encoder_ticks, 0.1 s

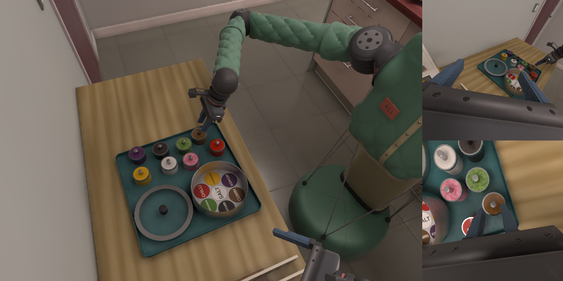R joints 58 67 -52 128 -116 94 64, 673 -361 96, 38 -7 -92, -19 -98 0, 32. L joints 61 52 -38 115 -91 51 -6, 791 175 341, 52 -79 -33, -84 -54 -3, 110. Torso joints 540. Camera 950 249 950, -26 -51 -82, -89 46 -1
2706,2809,1452,3501,725,3114,2775,32,2746,2642,1615,3353,1017,2634,1977,110,540

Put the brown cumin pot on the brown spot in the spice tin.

2698,2810,1450,3498,719,3105,2772,32,2746,2642,1615,3353,1016,2634,1977,110,540
